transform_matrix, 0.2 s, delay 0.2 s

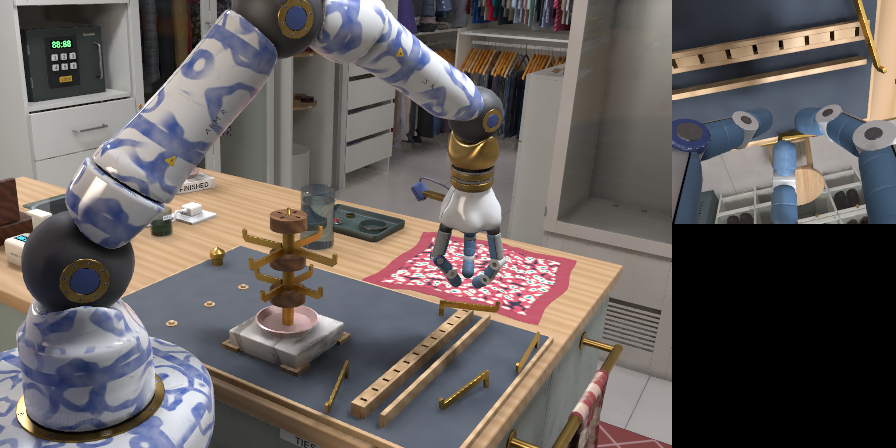R 557 -237 147, 14 1 -99, 78 -62 11, 19, tips 0 -18 146, 15 9 146, -15 9 146. Base. Camera -376 -604 572, 79 51 -34, 55 -83 3
matrix: 0.613 0.777 0.143 0.557 0.785 -0.620 0.009 -0.237 0.095 0.107 -0.990 0.147; gripper: 0.019; thumb: 0.000 -0.018 0.146; index: 0.015 0.009 0.146; middle: -0.015 0.009 0.146
base: 0.000 0.000 0.000

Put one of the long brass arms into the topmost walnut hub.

matrix: 0.961 0.193 0.200 0.600 0.197 -0.980 0.002 -0.314 0.197 0.038 -0.980 0.088; gripper: 0.021; thumb: 0.000 -0.019 0.147; index: 0.017 0.010 0.146; middle: -0.017 0.010 0.146
